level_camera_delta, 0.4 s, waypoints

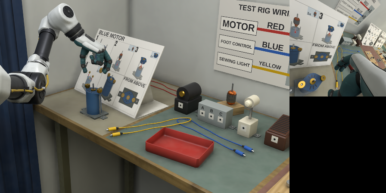R -174 420 1293, 0 100 0, 100 0 6, 54, tips 15 11 124, 24 78 125, 6 83 125, -10 40 66, -21 39 60. Base. Camera 1477, 1 38 93, 100 -2 0

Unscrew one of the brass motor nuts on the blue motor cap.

R504518505500514500476t500513500i500490500m500488500r500500500l500500500 B500500500
